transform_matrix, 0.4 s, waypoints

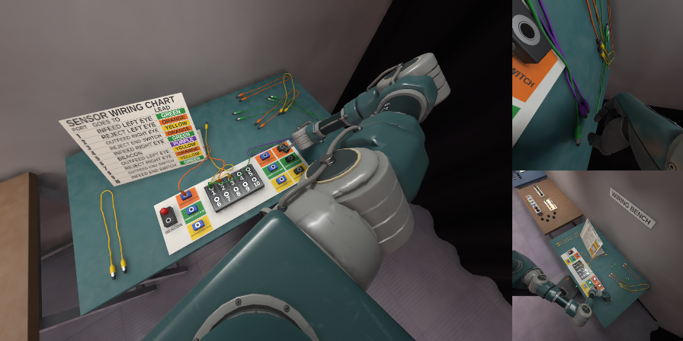R 274 -618 48, -38 -62 -69, 85 -52 0, 12, tips 15 28 124, 16 66 125, 6 43 74, -10 40 66, -21 39 60. Base. Head -44 64. Camera 96 -50 721, 32 -30 -90, -70 -72 0
matrix: 0.356 0.853 -0.381 0.274 0.586 -0.522 -0.620 -0.618 -0.728 -0.003 -0.686 0.048; gripper: 0.012; thumb: 0.015 0.028 0.124; index: 0.016 0.066 0.125; middle: 0.006 0.043 0.074; ring: -0.010 0.040 0.066; little: -0.021 0.039 0.060
base: 0.000 0.000 0.000
head: -0.770 1.115

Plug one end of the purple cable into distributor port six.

matrix: 0.301 0.881 -0.364 0.305 0.559 -0.473 -0.681 -0.617 -0.773 0.002 -0.635 0.052; index: 0.015 0.067 0.125; little: -0.021 0.039 0.059
head: -0.769 1.114
